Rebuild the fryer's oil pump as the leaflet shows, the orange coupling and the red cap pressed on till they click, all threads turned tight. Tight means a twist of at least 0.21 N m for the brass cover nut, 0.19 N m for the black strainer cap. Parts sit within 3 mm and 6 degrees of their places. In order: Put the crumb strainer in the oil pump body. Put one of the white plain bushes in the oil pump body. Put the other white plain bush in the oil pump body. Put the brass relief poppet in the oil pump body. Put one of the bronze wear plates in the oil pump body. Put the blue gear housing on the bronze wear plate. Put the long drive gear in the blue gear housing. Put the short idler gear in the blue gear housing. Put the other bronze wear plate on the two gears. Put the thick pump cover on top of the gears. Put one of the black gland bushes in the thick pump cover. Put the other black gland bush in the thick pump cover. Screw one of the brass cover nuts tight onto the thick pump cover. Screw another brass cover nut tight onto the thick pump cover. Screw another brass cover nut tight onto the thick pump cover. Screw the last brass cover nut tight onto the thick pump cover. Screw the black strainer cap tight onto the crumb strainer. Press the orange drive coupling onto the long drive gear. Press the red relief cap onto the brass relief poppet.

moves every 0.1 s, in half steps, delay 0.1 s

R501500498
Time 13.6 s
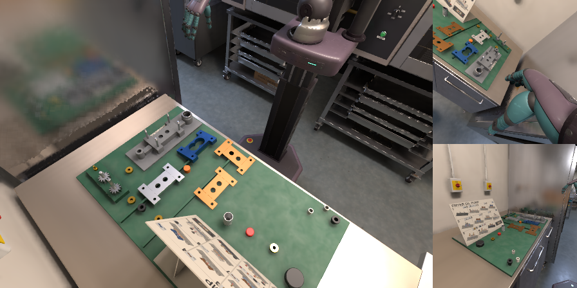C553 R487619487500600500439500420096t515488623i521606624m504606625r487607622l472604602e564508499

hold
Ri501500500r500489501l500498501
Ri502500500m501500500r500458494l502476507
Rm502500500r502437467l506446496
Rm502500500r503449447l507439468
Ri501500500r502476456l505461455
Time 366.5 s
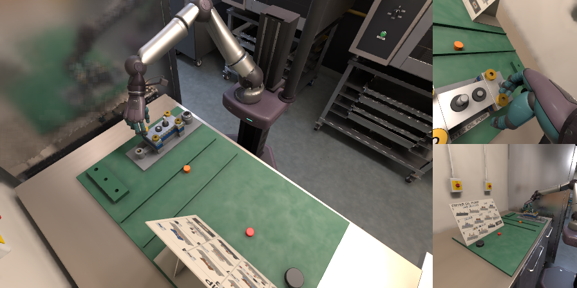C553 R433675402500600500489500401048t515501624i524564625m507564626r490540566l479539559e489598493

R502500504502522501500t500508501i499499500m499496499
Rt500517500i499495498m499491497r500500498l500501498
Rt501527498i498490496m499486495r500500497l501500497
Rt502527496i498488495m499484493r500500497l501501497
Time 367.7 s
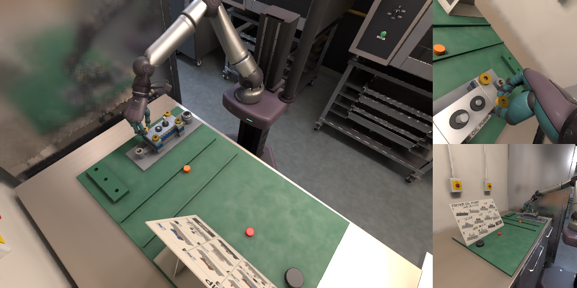C553 R433675401500600499465499406019t515524624i525556625m511560627r490541558l478541552e496592488

R500500510503532500500
R500500510503532500500t503519494m494478489r500501499l500501499
R501500511500532500500
R501500511500532500500t504519495r499501499
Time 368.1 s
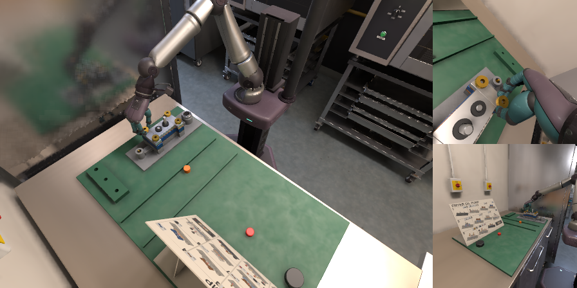C553 R433675401500600500449499414019t515524623i525556625m511560627r490542556l478542551e502587483

R501500511501532498500
R503500510503532500500
R503500510503532500500t504519495m494477488r500501500
R503500510503532500500
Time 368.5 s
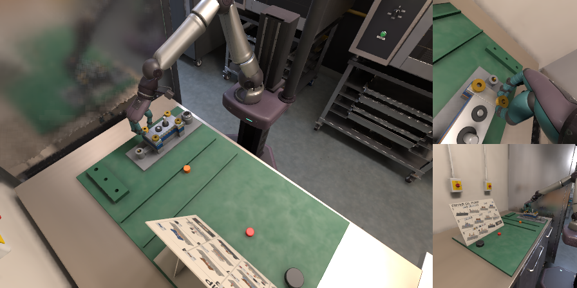C553 R432675401500600499435499424019t516524624i525556625m510560627r490542556l478542551e507584478

R504500511501532498500
R503500510501532498500
R503500510501532498500
R503500510503532500500
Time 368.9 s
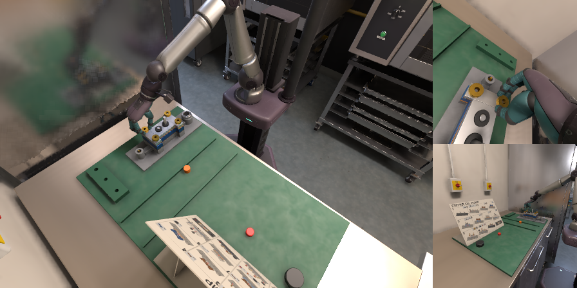C553 R432675401500600499423500436018t517525624i525556625m507560628r490543556l478542551e512582472

R504500511503532500500
R504500511503532500500
R504500511500528500500
R504500511501522498500
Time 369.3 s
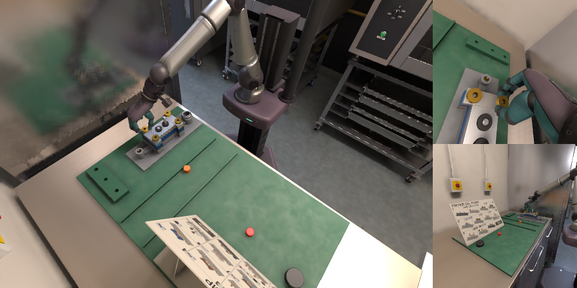C553 R432675401499600500414499450018t517525624i525556625m507560628r490543556l478542551e516581466

R504500511501516498500
R506500509501514498500
R506500509503514500500t504518495i496487495m498476487
R506500509503512500500
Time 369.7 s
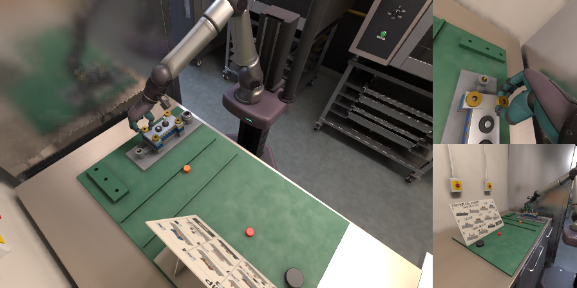C553 R432675401499600499410499457018t516525623i525556625m507560628r490543556l478542551e517580464

R506500509503512500500
R504502511501512498500
R504502511501512498500
R504502511501512498500
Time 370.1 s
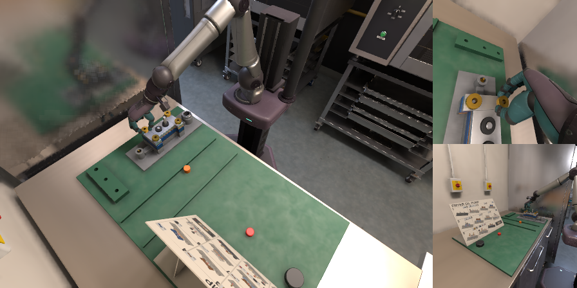C553 R432675401499600499408499462018t516525624i524556626m507560628r490543556l478542551e518580463

R506500509501512498500
R506500509501514498500
R500498503500498500500
hold
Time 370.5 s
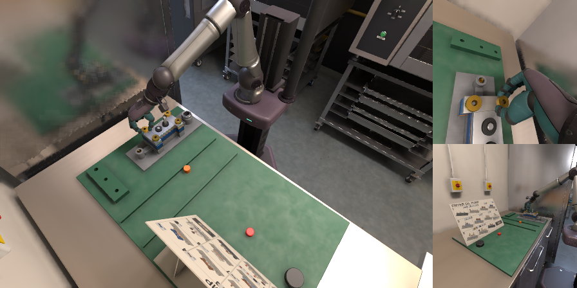C553 R432675400499600499406499466018t516525624i524555625m507560628r490543556l478542551e519580462

hold
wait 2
Rt503513497i498493497m499484492
R504496505t501503500i500498500m500496499
Rt500499500i500502500m500502500
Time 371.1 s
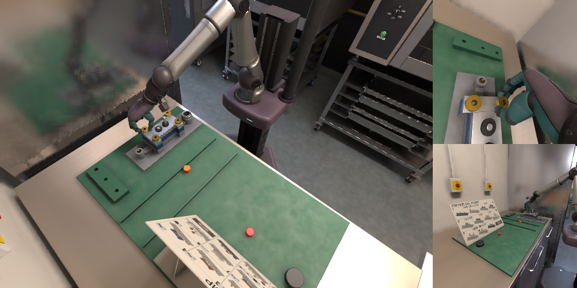C553 R432675400499600499407498463019t517524624i524555625m507559627r490543556l478542551e518580462

R505490504t500497500i500503500m499504500
R507474498t500494500i500509500m499507499r500500501l500500501
R514456488500498500500t499483500i501525499m499522497r500499502l500498503
R543452460499492502500t499477500i499531498m499529496r500498506l501497504
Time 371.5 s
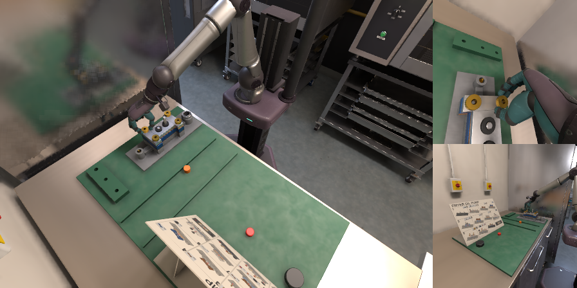C553 R432673400499600499407499463030t516519624i524562626m507566627r490543557l478542551e520580463

R575464432499484504500t499485500i499524499m500521498r500499504l500499503
R602480407499478504500t499496500i499510500m500509500l500500502
R614492394499474504500m500500501r500500502l500500502
R619500387498474503500
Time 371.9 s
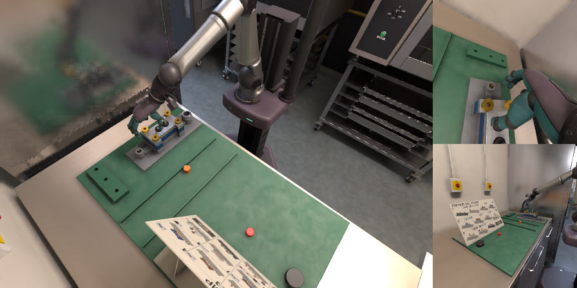C553 R444667389497600498410497456073t515502624i524590625m506591625r490541561l478540555e525579462

R623504385498472503500m500499500r500500502
R625508386496472505500r500500502l501500502
R625510386496472505500r500500502
R623514385496474505500r500500502
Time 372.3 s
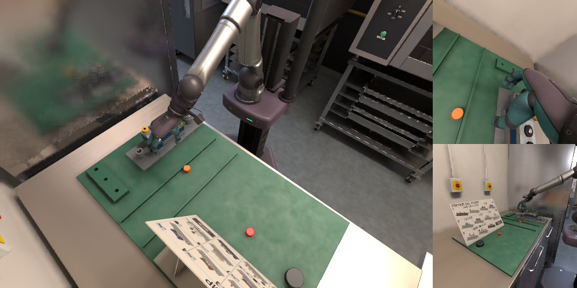C553 R464668371495600497418494443071t515504624i524590626m506590626r490541564l478540557e528579458

R623514385495474504500l500500501e491510456
R623516385495474504500r500499501
R624516388496472502500r500499501l500499501
R624516388496472502500
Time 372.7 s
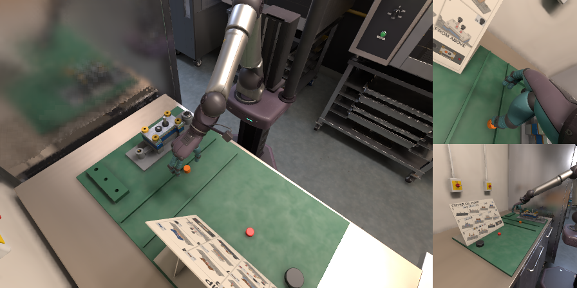C553 R483671352494600494428491431071t515504624i524590626m506590626r490540566l478540559e526581450

R622518387495472504500
R622518387495474504500
R622520387495474504500
R621520388495474504500
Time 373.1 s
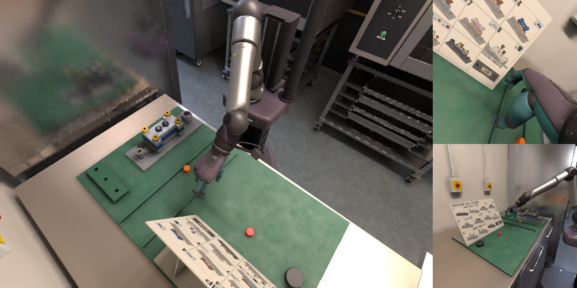C553 R503674333493599491439489421071t515504624i524590626m506590626r490540566l478539559e527585438

R621520388495472504500
R621522388493472502500e510550412
R621522388493472502500
R621522388494474501500
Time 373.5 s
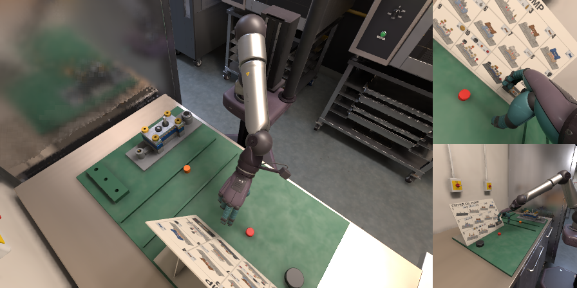C553 R523678314493599488452486413071t515504624i524590626m506590626r490540566l478539559e529592424

R621522388494474501500
R621524388493474502500
R621526388493472502500
R617528393493474502500
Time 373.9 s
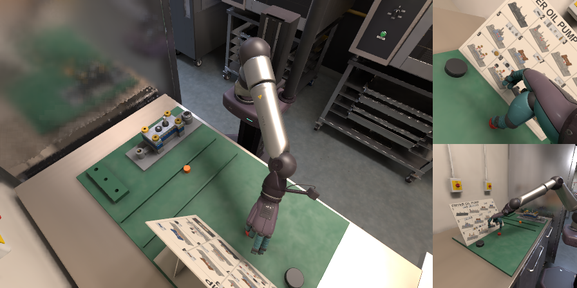C553 R543682296494599484466483408071t515504624i524590626m506590626r490540566l478539559e534604409

R609528400494476501500e535602418
R592526417494480501500
R568522434494484501500
R542514459
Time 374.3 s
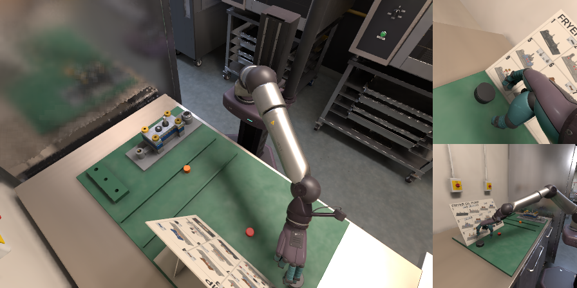C553 R560686279495598482478481404071t515504624i524590626m506590626r490540566l478539559e539619397

hold
hold
hold
hold
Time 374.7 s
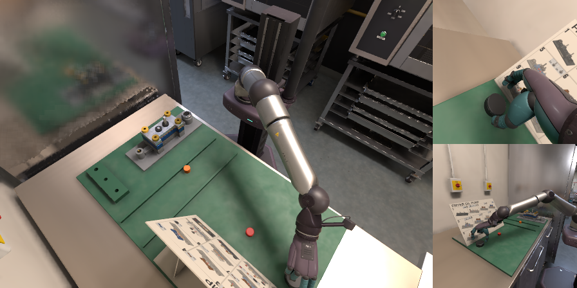C553 R564688275496598480481479404071t515504624i524590626m506590626r490540566l478539559e541622395

hold
hold
R499498504
R498498506
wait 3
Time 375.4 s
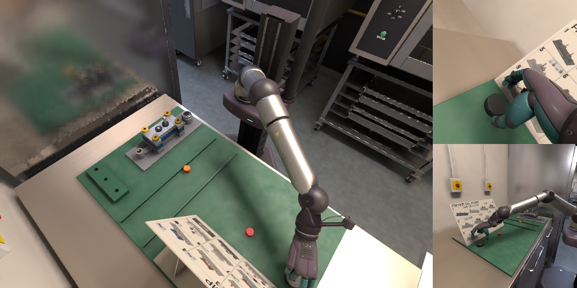C553 R564688276496598480481479404071t515504624i524590626m506590626r490540566l478539559e541622395

R495516504t500504500i500497500m500496500
R492532501t500505500i500496500m500495500
R492542501t500505500i500496500m500495500
R494536501t500505500i500496500m500495500
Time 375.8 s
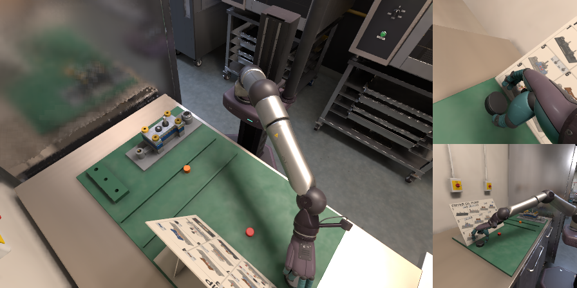C553 R563692275496598480481479404063t515508624i524586626m506585626r490540566l478539559e541623395

R498524503t500505500i500496500m500495500
R499510504498498499500t500505500i500495500m500495500
Rt500504500i500495500m500495500
Rt501504500i500495500m500495500
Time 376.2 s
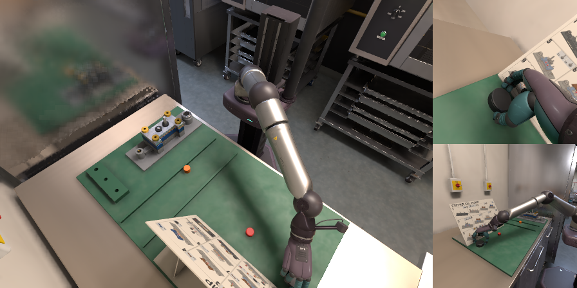C553 R563695276496598480482479404053t515512624i524581626m506579626r490540566l478539559e540624394

R499500502500500500500t500504500i500495500m500495500
Rt501500500i500495500m500500499
Rt500503500i500499500m500498499
R499498504t501508500i500498500m500497499r500501498l501501499
R495486514500504500500t501513499i499496499m500494499r500500497l501500497
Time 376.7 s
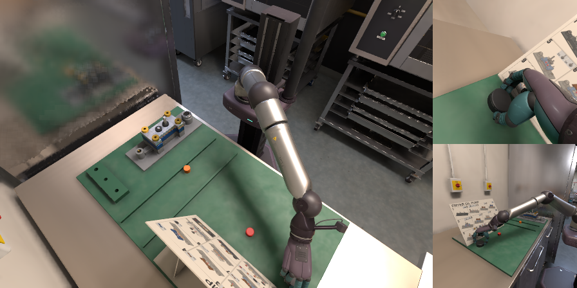C553 R563695276496598480482480404050t515513624i524578626m506577625r490540566l479539559e540624394

R487474527500512500500
R469464560500530500500i499493499m500493499r500500497l501500497
R452462592500548500500t500511499r500500497
R436464620499562502500l501501498e529404567
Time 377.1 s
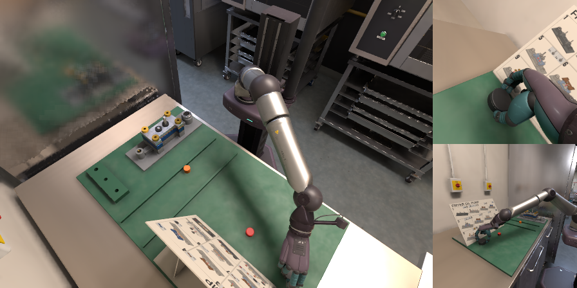C553 R559691283494598481469480407048t515514625i523577625m506576625r490540562l479539556e542615400

R424466636499572502500r500500497l500500498
R418468644500578500500
R418470646500580500500t501511498i500494499m500494499r500501497l500500498
R417472648502580501500t501507499i500495500m500495500l500501498
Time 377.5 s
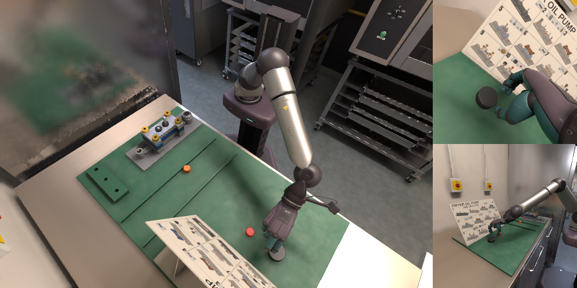C553 R546686305487598484435479427030t515525623i523571625m506570624r490540559l479539553e546601411

R421474646502578501500t500500501i501498501m500498501r500500507l500500506
R441482606502558501500t499499501i501498501m500497501l500499507
R467490563t499500501i501497500m500497501
Rt500503500i500495500m500496500
